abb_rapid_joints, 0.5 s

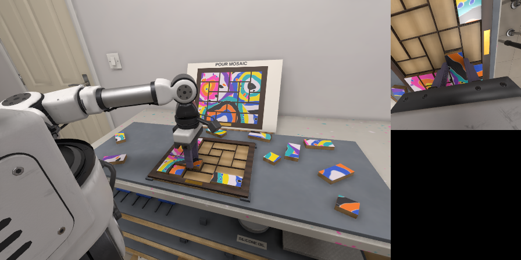R joints -66 100 81 130 76 91 25, 601 2 46, -1 0 -100, -100 -2 1, 37. Torso joints 571. Base. Camera 194 -193 389, 81 35 -47, 35 -93 -9
MoveAbsJ [-66.4,99.8,81.1,129.6,76.5,90.7,25.1], vmax, fine, tool0;
g_MoveTo 37.4;
Set_torso [571.1];
Set_base [0.0,0.0,0.0];

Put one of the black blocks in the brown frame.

MoveAbsJ [-66.4,99.5,81.8,129.8,77.2,90.3,25.0], vmax, fine, tool0;
g_MoveTo 48.5;
Set_base [-0.1,0.0,0.0];
